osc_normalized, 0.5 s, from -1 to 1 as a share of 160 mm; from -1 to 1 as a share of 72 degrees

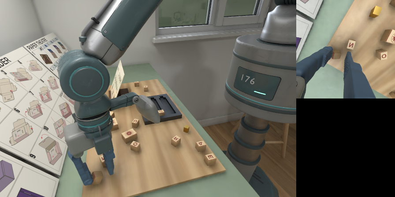R 734 -30 36, 1 1 -100, -100 1 -1, 38. Base. Camera 768 242 381, -44 -74 -51, -84 53 -4

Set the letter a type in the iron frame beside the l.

[-0.015, 0.004, 0.180, 0.000, 0.000, 0.000, 0.17, 0.000, 0.000, 0.000]
